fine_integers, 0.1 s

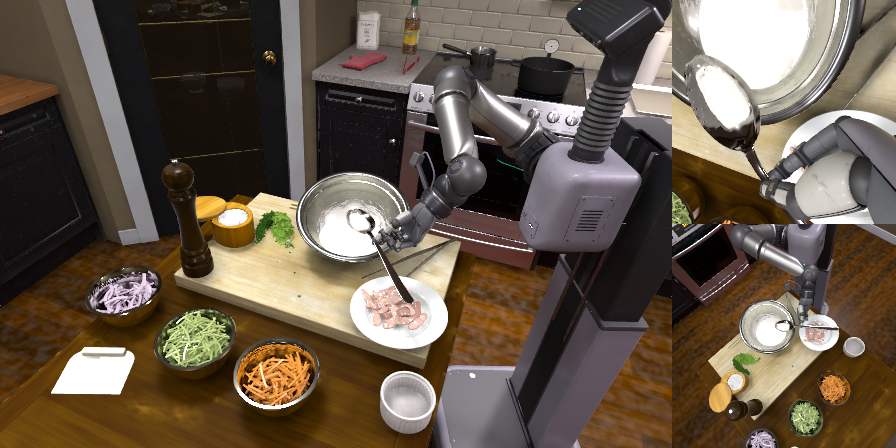R 481 157 1088, 90 37 -21, -12 -26 -96, 0, tips 13 35 104, 14 44 105, 5 37 53, -8 36 47. Camera 555 830 1613, 1 -81 -59, -100 -2 1
48061,15671,108850,-16701,8959,-9661,0,1274,3546,10365,1392,4394,10502,532,3742,5261,-833,3587,4697

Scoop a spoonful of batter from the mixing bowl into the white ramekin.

45562,18999,108590,-17226,7425,-8400,0,1470,5771,9254,1986,1618,8808,532,3745,5254,-830,3543,4731
